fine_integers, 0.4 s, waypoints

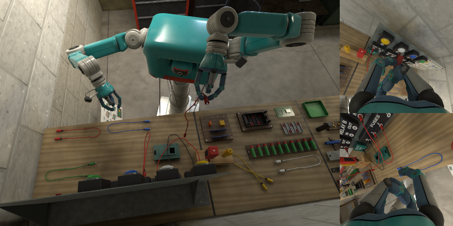R 432 -281 1110, 43 43 -79, -73 -35 -59, 0, tips 0 22 80, 15 0 123, 0 -7 98, -15 0 123. L 470 106 1396, 83 0 -56, 56 0 83, 0, tips 0 -22 80, 7 0 121, 0 8 98, -15 0 125. Base. Camera 755 34 1860, -41 -6 -91, -17 98 1
43184,-28101,110966,-21561,12611,-2100,0,0,2220,8002,1548,0,12325,0,-735,9840,-1508,0,12295,47035,10552,139629,16364,16272,8654,0,0,-2189,7979,673,0,12053,0,779,9801,-1468,0,12451,0,0,0

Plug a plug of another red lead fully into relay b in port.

43185,-28092,110930,-21495,12608,-2052,0,0,2358,8536,1537,0,12328,0,-1731,8719,-1434,0,12266,47335,7492,134875,16400,16317,8611,0,0,-2338,8510,-782,0,11088,0,1686,8680,91,0,11668,30,1,2
